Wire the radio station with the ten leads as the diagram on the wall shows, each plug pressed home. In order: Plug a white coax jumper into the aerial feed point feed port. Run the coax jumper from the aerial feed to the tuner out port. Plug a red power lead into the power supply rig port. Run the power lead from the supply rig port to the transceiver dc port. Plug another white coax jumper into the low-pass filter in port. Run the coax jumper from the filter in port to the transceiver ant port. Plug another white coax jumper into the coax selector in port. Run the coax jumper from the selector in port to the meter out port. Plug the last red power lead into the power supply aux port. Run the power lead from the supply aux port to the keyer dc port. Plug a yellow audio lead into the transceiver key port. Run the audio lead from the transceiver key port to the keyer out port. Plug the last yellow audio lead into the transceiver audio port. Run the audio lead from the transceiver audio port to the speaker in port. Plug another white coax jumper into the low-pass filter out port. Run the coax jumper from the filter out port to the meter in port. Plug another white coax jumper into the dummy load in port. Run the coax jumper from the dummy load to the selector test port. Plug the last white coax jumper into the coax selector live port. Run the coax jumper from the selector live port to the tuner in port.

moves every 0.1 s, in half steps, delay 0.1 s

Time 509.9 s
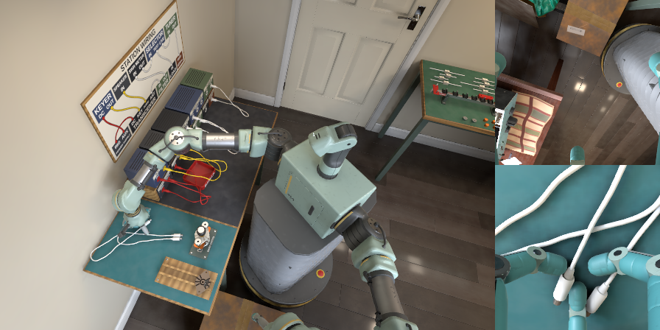C556 R407798371500600499439500579023t500480632i517510632m483510632e452715421 L530720258500600500443500582142t500582647i571459647m429459647e595684246

R502498502
Rm499500501
hold
R502498500
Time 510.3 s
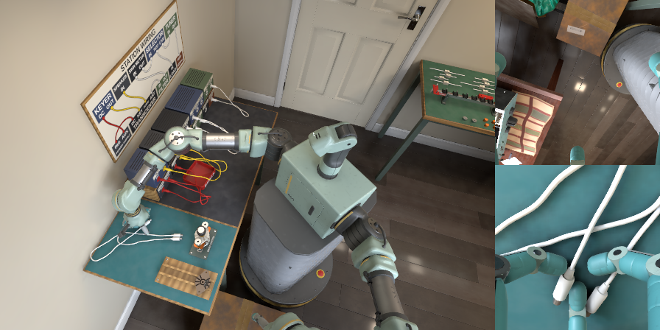C556 R407798371500600499439500579023t500480632i517509632m483510632e452715421 L529720258500600500443500582142t500582647i571459647m429459647e595684246

Ri500501501
Rm499500501
hold
Rm499500501
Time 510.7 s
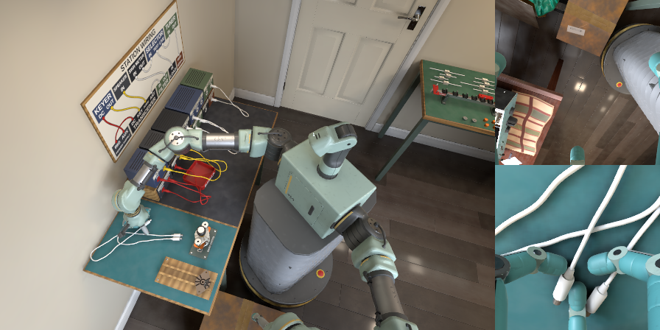C556 R407798371500600500439500579023t500480632i517510632m483510632e452715421 L529720258500600500443500582142t500582647i571459647m429459647e595684246

Rt500504500i496498500m503498500
Rt500505500m504498500
Ri496498500m504498500
Rt500504500i496498500m504498500
Rt500498500i496498500m504497500
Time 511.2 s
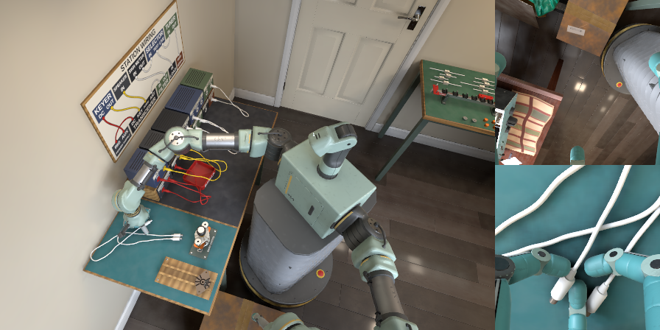C556 R407798371500600500439500579015t500485633i513507633m486509633e452715421 L529720258500600500443500582142t500582647i571459647m429459647e595684246

Rt500498500i496498500m499500500
Ri496498500m499500500
Ri496498500
R504498500502500500500i496498500
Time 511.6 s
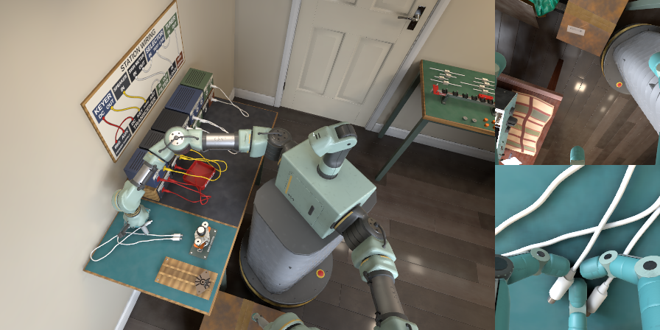C556 R407798371500600500439500579012t500483632i509505632m487508632e452715421 L529720258500600500443500582142t500582647i571459647m429459647e595684246

Ri496498500
Rt500502499i499499499m502499499
R502498502t500506497i494496495m507495495
Rt500510495i490494491m512493492
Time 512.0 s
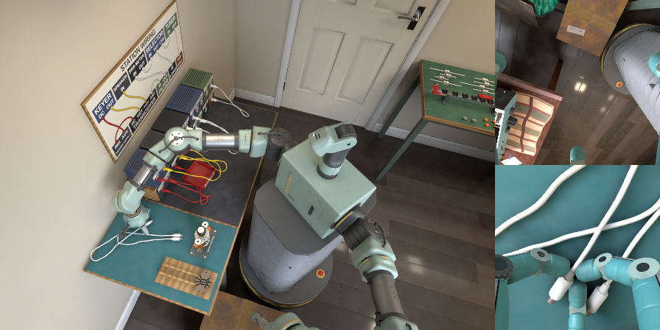C556 R408798371500600500439500579009t500484632i506503632m487508632e452715420 L529720258500600500443500582142t500582647i571459647m429459647e595684246

hold
Rt500506497i494495495m506496497
R502490500t500506497i494495495
R502484500i493495495
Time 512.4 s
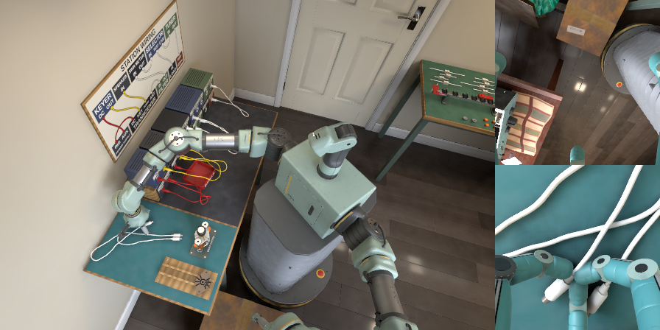C556 R408798371500600501439500579003t500486631i504503631m492506630e452715420 L529720258500600500443500582142t500582647i571459647m429459647e595684246

R502472500
R502464502t500507496m506496496
R502454502
R504452502
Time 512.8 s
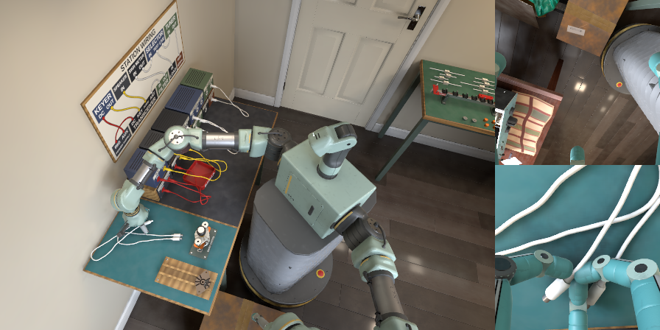C556 R407793371500600500439500579003t500487632i503503631m492506630e452712421 L529720258500600500443500582142t500582647i571459647m429459647e595684246

R504464500
hold
hold
R502496502
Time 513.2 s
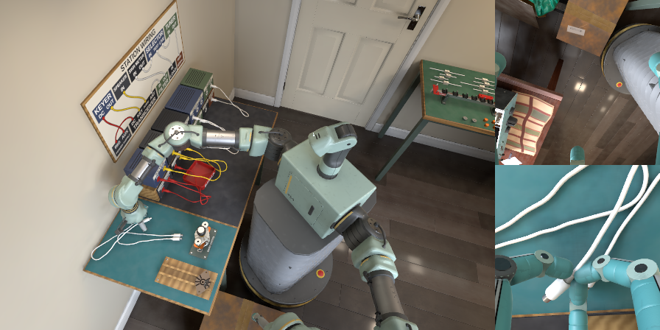C556 R408789371500600500439500579003t500487632i503503631m492506630e453710422 L529720258500600500443500582142t500582647i571459647m429459647e595684246

hold
R502496502
hold
R502496500t500508495i491493492m508494494
R504488500t500511493i487491489m511492491
R506478501498500500500t500512493i487491488m512492491
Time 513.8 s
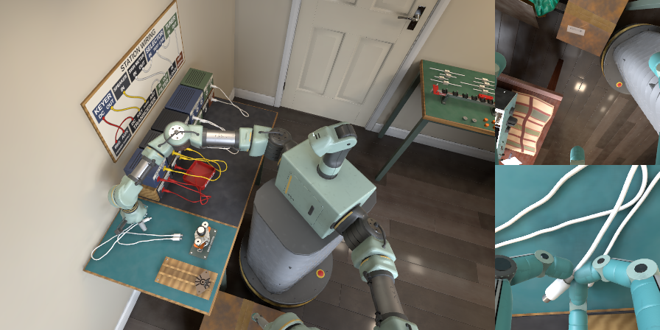C556 R408789371500600501439500579002t500487632i503503631m492505630e453710422 L529720258500600500443500582142t500582647i571459647m429459647e595684246

R508460499498498500500m512492490
R508444497498492502500i486491488
R507426495500480504500
R503416492499466506500
